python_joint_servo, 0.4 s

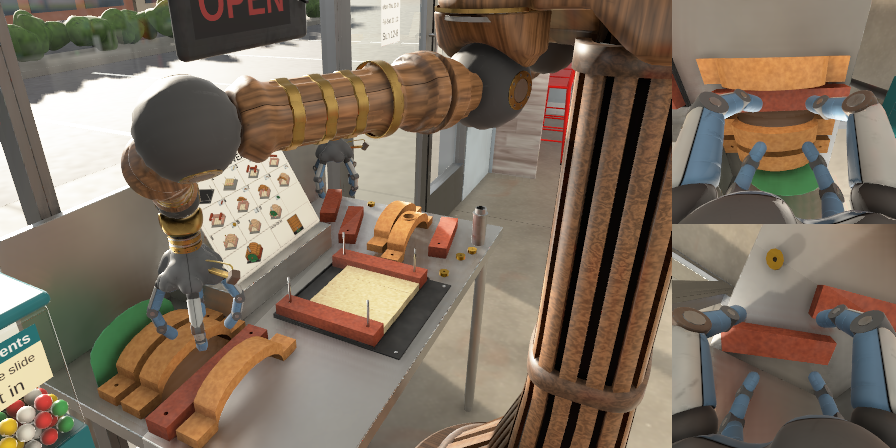R joints 49 65 -84 60 66 -84 -68, 784 -480 89, -3 0 -100, 20 98 -1, 134, tips 0 -81 179, 72 0 179, 0 73 179, -74 0 179. L joints 69 95 -120 112 83 -61 -1, 565 428 156, 0 0 -100, -71 71 0, 90, tips 0 55 179, 54 0 179, 0 -55 179, -55 1 179. Torso joints 452. Base. Camera -125 1025 787, 47 -77 -43, -86 -50 -4
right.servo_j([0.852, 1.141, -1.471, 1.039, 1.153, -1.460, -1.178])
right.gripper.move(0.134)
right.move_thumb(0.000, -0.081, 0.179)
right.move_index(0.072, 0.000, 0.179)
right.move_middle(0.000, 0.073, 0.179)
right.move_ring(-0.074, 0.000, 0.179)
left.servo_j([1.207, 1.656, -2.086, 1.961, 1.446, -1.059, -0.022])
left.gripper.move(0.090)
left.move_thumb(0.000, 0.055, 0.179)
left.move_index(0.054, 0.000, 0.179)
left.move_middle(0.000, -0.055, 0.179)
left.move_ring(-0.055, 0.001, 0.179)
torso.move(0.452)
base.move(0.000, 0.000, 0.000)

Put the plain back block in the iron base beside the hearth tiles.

right.servo_j([0.757, 1.142, -1.432, 0.889, 1.142, -1.443, -1.060])
right.gripper.move(0.105)
right.move_thumb(0.000, -0.066, 0.179)
right.move_index(0.057, 0.000, 0.179)
right.move_middle(0.000, 0.057, 0.179)
right.move_ring(-0.058, 0.000, 0.179)
left.servo_j([1.207, 1.656, -2.086, 1.962, 1.446, -1.059, -0.021])
left.gripper.move(0.089)
left.move_thumb(0.000, 0.054, 0.179)
left.move_middle(0.000, -0.055, 0.178)
left.move_ring(-0.055, 0.000, 0.179)
